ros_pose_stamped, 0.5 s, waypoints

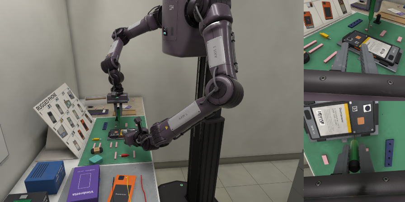R 361 -167 116, 0 0 -100, 97 -26 0, 14. L 354 6 90, 31 -93 -21, -95 -31 0, 20. Base. Camera 504 862 562, -30 -89 -34, -95 32 0
right_pose: {position: {x: 0.3610, y: -0.1675, z: 0.1163}, orientation: {x: 0.792, y: 0.610, z: 0.001, w: 0.001}}
right_gripper: {position: 0.0140}
left_pose: {position: {x: 0.3540, y: 0.0062, z: 0.0903}, orientation: {x: 0.630, y: -0.454, z: 0.509, w: 0.370}}
left_gripper: {position: 0.0199}
base: {forward: 0.0000, left: 0.0000, turn_left: 0.000}

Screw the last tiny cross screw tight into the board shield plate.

right_pose: {position: {x: 0.3619, y: -0.1681, z: 0.1134}, orientation: {x: 0.692, y: 0.722, z: 0.001, w: 0.000}}
right_gripper: {position: 0.0000}
left_pose: {position: {x: 0.3542, y: 0.0063, z: 0.0902}, orientation: {x: 0.630, y: -0.454, z: 0.510, w: 0.370}}
